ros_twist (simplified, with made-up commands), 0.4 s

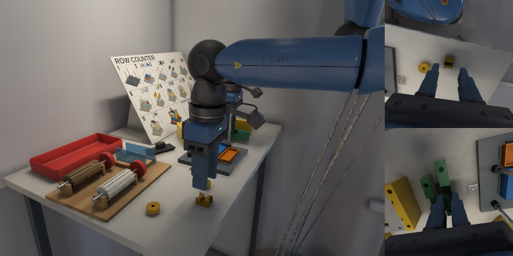R 389 -128 45, 0 0 -100, 2 100 0, 15. L 311 224 63, 0 0 -100, -3 100 0, 38. Base. Camera 129 626 326, 44 -83 -34, -88 -47 2

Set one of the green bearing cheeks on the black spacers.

right_twist: {linear: {x: 0.017, y: 0.064, z: 0.174}, angular: {x: 0.00, y: 0.00, z: 0.00}}
right_gripper: {position: 0.007}
left_twist: {linear: {x: 0.000, y: 0.000, z: 0.000}, angular: {x: 0.00, y: 0.00, z: 0.00}}
left_gripper: {position: 0.038}
cmd_vel: {linear: {x: 0.000, y: 0.000}, angular: {z: 0.000}}
